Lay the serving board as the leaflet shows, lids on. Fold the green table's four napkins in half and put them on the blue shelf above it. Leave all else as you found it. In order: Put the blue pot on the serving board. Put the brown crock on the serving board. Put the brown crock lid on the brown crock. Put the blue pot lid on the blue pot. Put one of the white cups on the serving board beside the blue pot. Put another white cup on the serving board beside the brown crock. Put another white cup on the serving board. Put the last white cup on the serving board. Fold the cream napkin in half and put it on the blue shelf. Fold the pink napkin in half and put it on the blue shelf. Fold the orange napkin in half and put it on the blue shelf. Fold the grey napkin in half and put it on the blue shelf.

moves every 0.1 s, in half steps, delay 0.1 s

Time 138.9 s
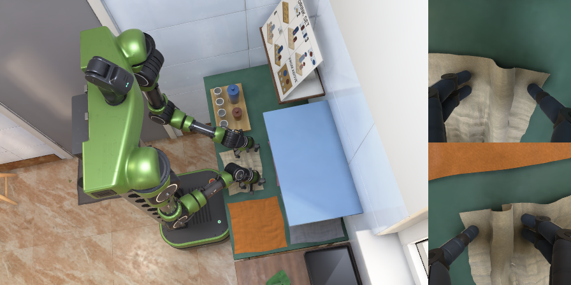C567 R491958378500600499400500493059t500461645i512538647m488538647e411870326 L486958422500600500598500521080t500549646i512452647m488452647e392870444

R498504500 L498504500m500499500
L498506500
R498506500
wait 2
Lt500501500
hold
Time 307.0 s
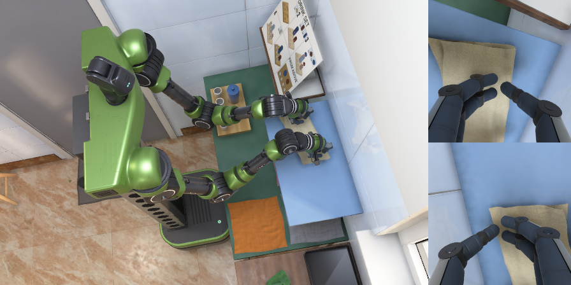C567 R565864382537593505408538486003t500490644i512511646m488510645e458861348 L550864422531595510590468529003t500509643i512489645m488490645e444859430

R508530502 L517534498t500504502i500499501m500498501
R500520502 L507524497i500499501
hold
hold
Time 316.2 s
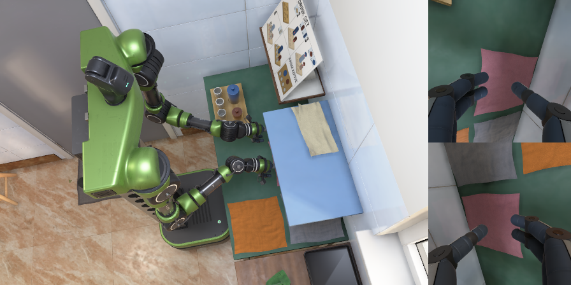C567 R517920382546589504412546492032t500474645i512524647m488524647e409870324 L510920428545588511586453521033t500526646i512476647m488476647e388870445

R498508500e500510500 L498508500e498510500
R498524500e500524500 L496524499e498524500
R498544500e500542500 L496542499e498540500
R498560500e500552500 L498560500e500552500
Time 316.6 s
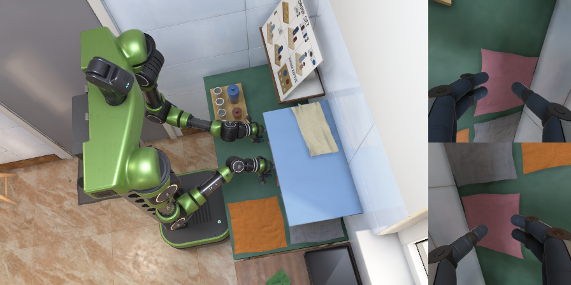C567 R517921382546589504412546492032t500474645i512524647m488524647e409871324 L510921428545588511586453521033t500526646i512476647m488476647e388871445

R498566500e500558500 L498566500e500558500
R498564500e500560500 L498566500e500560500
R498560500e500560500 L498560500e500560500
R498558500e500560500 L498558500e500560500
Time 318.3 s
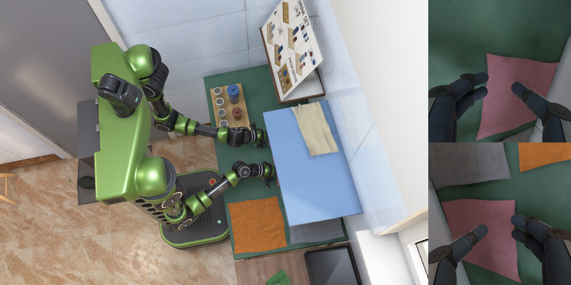C567 R523942382542590504410543492032t500474645i512524647m488524647e414891328 L515942429542590510588457520033t500526646i512476647m488476647e394891443

R597536513497498522500 L598536518493504521500
R594536513499500524500 L597536517495504523500
R585532513498500528500 L587532515494502527500
R574530510497500532500 L577530513493502531500
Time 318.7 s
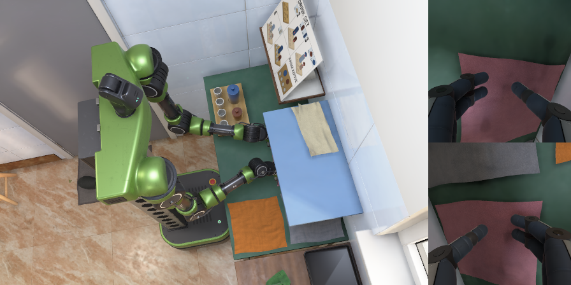C567 R537948384532595503406532490032t500474645i512524647m488524647e429890338 L530948432532595506593468519033t500526646i512476647m488476647e411890439

R561524510497500534500 L563524510493500533500
R552522507497500532500 L554520508493502533500
R541516507498500528500 L541516507496500528500
R532512505499500522500 L532512505497500522500
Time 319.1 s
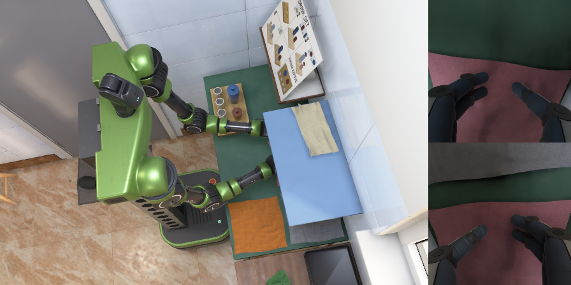C567 R547953386515599501402515490032t500474645i512524647m488524647e445886345 L541953433515599503597484520033t500526646i512476647m488476647e430886438

L520506504497500514500
hold
hold
R498498500
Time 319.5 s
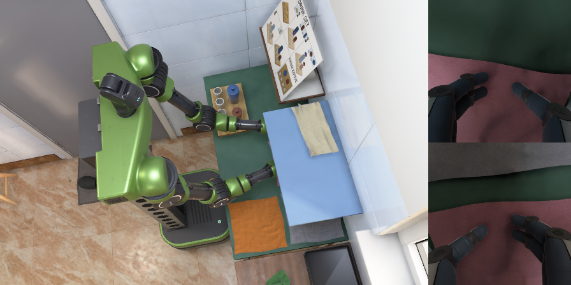C567 R551955387505600501401505490032t500474645i512524647m488524647e454883349 L545955434506600501598494520033t500526646i512476647m488476647e440882438

hold
hold
hold
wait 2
R500500498500498502500t500499500i500501500m500501500 L498500498502502502500t500501500i500499500m500499500
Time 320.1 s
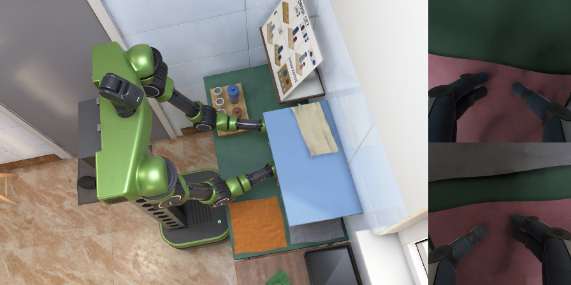C567 R551955387505600501401505490032t500474645i512524647m488524647e454883349 L545955434505600500598495520033t500526646i512476647m488476647e440882438

R503502497499498504500 L500502498502504502500
R505502495499496504500t500499500 L502502498501506504500i500498500
R505502495499496506500 L502502498499508504500m500499500
R505502495499496506500 L502504498499508506500t500501500m500499500
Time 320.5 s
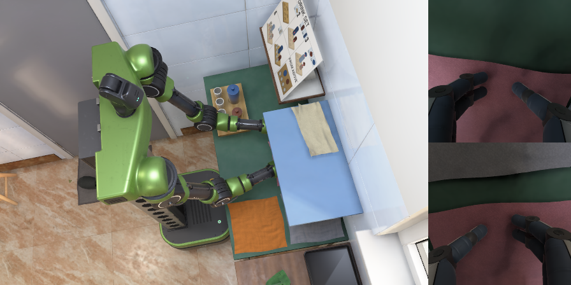C567 R552955386504600500401504489034t500474645i512525647m488525647e455882349 L545955434504600501598496518035t500526646i512475647m488475647e441882438

R505504495499496506500 L502506498499508506500
R503506495 L502506498501506506500
R501510496 L502506498
R500508498 L500508500
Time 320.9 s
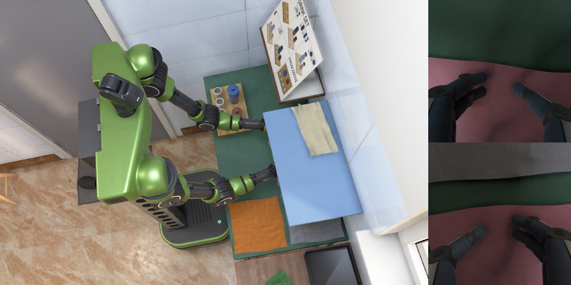C567 R553956386501600500401500487034t500473645i512525647m488525647e457881349 L546956434501600500599499514036t500527646i512474647m488474647e444881438

L498506500500502500500
R498502500
hold
hold
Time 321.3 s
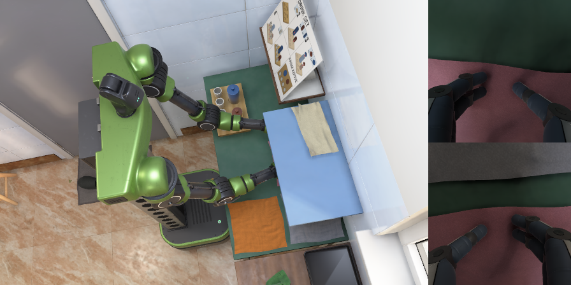C567 R553957385501600500401500487034t500473645i512525647m488525647e458881349 L546957434500600501599500513036t500527646i512474647m488474647e445880438

hold
R498502500 L498502500
R498506500 L498506500
R498508500m500501499 L498508500
R498510500i500501500 L498510500
R498508500i500501500
L498508500
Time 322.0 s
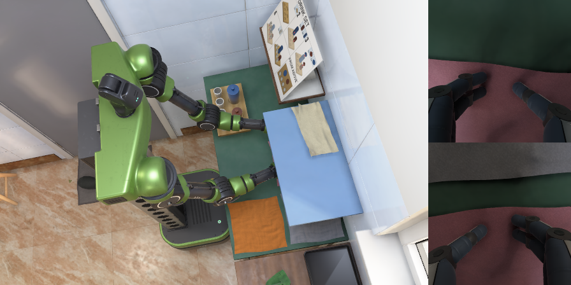C567 R553958385501600500401501487034t500473645i512525647m488525646e458880350 L546957434500600501599500513036t500527646i512474647m488474647e445880438

Ri500501500
Rm500501501
R498508500
Ri500501501
Rt500499501 L498506500i500501500
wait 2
Rt500498500
hold
Rt500497500
R496508499500500502500
R496508499499500504500m500500501
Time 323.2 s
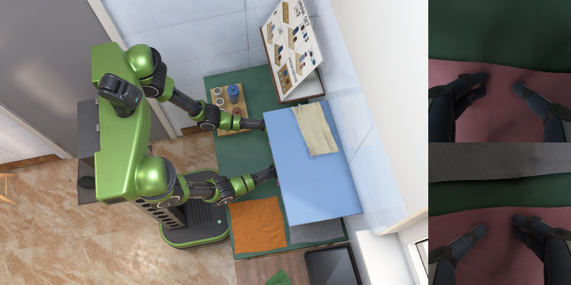C567 R553958385500600500401500487036t500473646i512526647m488526646e459880350 L546957434500600501599500513036t500527645i512474647m488474646e445880438

R496508499499500506500 Lt500501500
L498508500
hold
R496508499 Li500502500
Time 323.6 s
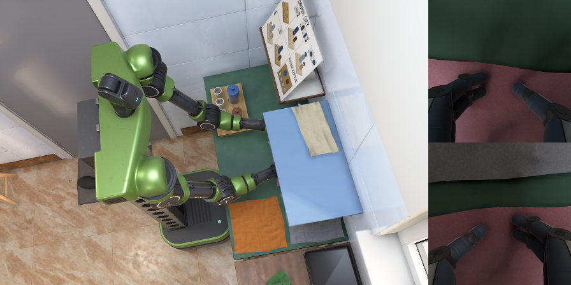C567 R553958385498600499401498487036t500473645i512526647m488526647e460880350 L546958434500600501599500513036t500527645i512473646m488474646e445880438

L496506499
Rt500500501
hold
L498506500
Lm500500501
Ri500499500
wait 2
L498506500500500502500
Rt500501500i500499499m500498499 Li500501500
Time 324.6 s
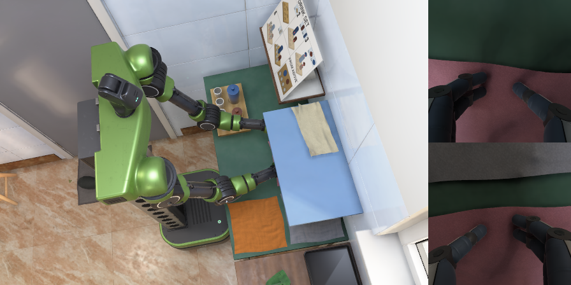C567 R553958385499600499401498487036t500473646i512526647m488526647e460880350 L546957434500600501599500513036t500527645i512474646m488474647e445880438

Rt500505499i500496499m500495499 L498508500t500493499i500505499m500506499
Rt500509498i500493498m500492498 Lt500486496i500510497m500511497
R494506499t500511497i500492498m500491498 Lt500482494i500514496m500515496
Rt500513496i500491498m500492498 Lt500482493i500513496m500518495
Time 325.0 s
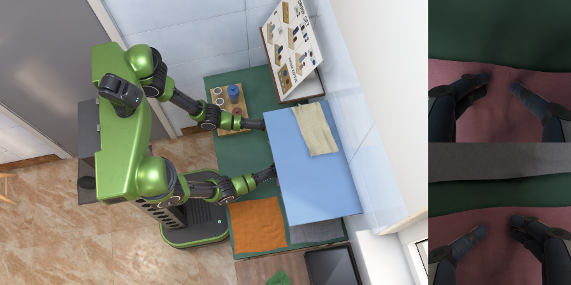C567 R554958386499600499401499487028t500476645i512521646m488521646e460880350 L546958434499600500599501513024t500519643i512480645m488476646e446879438

R494508499t500515495i500490497m500490497 L500504500t500490496i500509498
Rt500497503i500503502m500503502 Lt500510505i500493503m500496502
R498506500t500497502i500501501m500499501 L500500500t500514507i500490504m500491504
Rt500501500i500498500m500495500 L498502500i500490504
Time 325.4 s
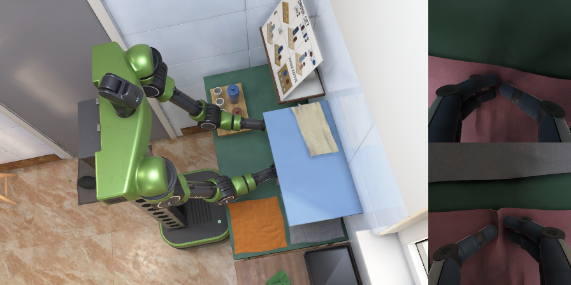C567 R553958385498600499401498487012t500486643i512515645m488516645e460880350 L546958434499600500599501513008t500512642i512488643m488487644e446879438

Rt500503500i500497500m500495500 L496508499t500508503i500492503m500492503
Rt500502500 Lt500505502i500495502m500495502
Rt500501500 L496510499500500502500t500499500i500500501m500500501
Rt500499500 Lt500495498i500504499m500504499
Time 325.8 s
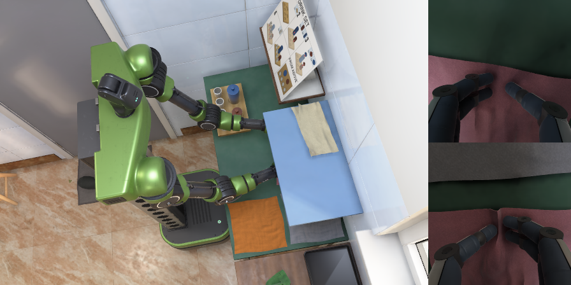C567 R553958385498600499401497487009t500487643i512513645m488515645e460880350 L546958434500600501599500513017t500516644i512483645m488483645e446879438

Rt500498501i500500501m500498501 Lt500492497i500506498m500506498
Rt500499501m500498500 Lt500490497i500508498m500508498
Rt500503499i500497499m500495499 Lt500486494i500512496m500512496
Rt500506498i500495498m500493498 L502506500t500488494i500512496m500513496
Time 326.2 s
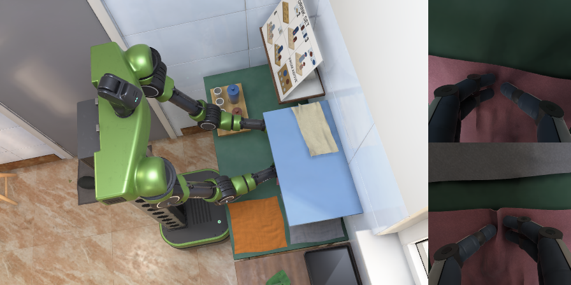C567 R553958385497600499401497487010t500487643i512513645m488515645e460879350 L546958434499600500599501513004t500508641i512487644m488486644e446879438

Rt500504499i500496499m500494499 Lt500511505i500495503m500496503
R500500500500500500500 L500498500i500489505m500491505
Li500487506m500489506
Rt500501500i500499500m500493499 Lt500508503i500489505m500489505
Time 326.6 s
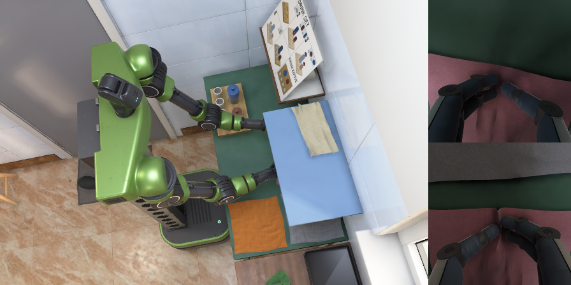C567 R553958385497600499401497486004t500491642i512509644m488514645e460879350 L547958434499600500599501513006t500512643i512488645m488489645e447879438

Lt500506502i500490503
Ri500498500 Lt500506502i500490503m500490503
Rt500499501i500500501m500498500 Lm500490503
Rt500498502i500501501 Lm500490502
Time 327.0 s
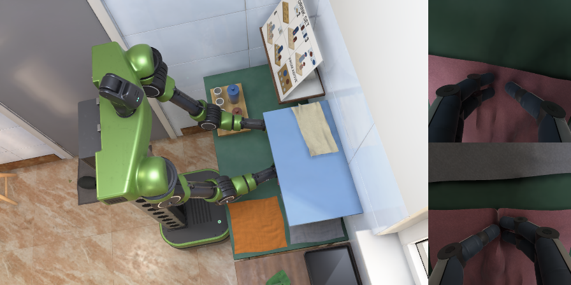C567 R553958385497600499401497487000t500491642i512508644m488509644e460880350 L547957434499600500599501513015t500516645i512484647m488486647e446879438

Rt500497502i500502501m500500501 Lt500504501m500491502
Rm500501501
Ri500502501 Lt500503501
Rt500497501m500501501
Ri500502501 L492508500500500502500m500493501
R498500500500500498500t500497501m500502501 L492506500499502504500t500502501i500494501
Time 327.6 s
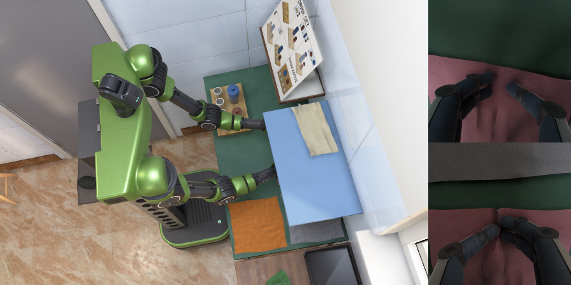C567 R553958385497600499401497487002t500490644i512510645m488509645e460880350 L547957434499600500599501513018t500518646i512483647m488483647e446879438

R498498500501502496500t500496501i500504501m500504501 L494502501t500505501i500492501m500492501
R496496499t500494501i500506501m500506501 L496498499499502504500
R496492499t500495501 L496498499499502504500t500506500i500493500m500495500
R492492498500502500500t500494501i500508501m500508501 L500496498500502502500t500507500i500494500m500496499
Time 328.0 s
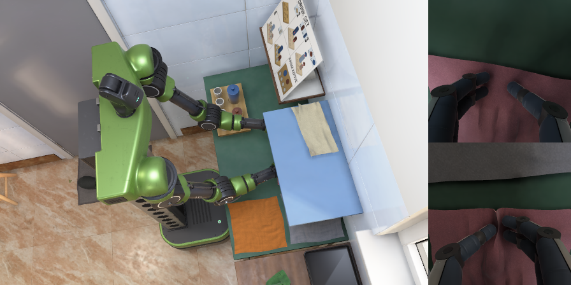C567 R553958385499600500401499487011t500485645i512513646m488513646e459880350 L546957434498600500599502512026t500520646i512477648m488476648e446879438

R492490498500504500500i500504500m500504500 L502496498500504502500t500507500i500499499m500501499
R490492500t500494500i500505500m500506500 L505496497500504500500t500508500m500501499
R488494499t500497500i500502500m500502500 L505498497500506500500t500504500i500500499m500499500
R488496497500504500500t500495500i500505500m500505500 L504498499i500498500m500497500
